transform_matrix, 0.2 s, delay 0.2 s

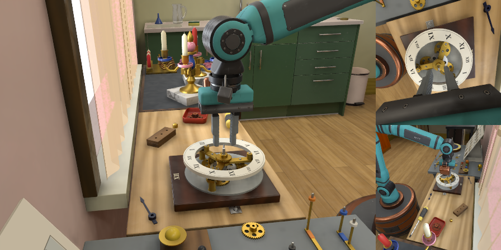R 637 261 107, 0 0 -100, 94 35 0, 28. Camera 548 897 417, 24 -89 -39, -97 -25 -3
matrix: -0.355 0.935 -0.002 0.637 0.935 0.355 -0.001 0.261 -0.001 -0.003 -1.000 0.107; gripper: 0.028

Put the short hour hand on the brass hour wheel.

matrix: -0.354 0.935 -0.002 0.619 0.935 0.354 -0.001 0.185 0.000 -0.002 -1.000 0.121
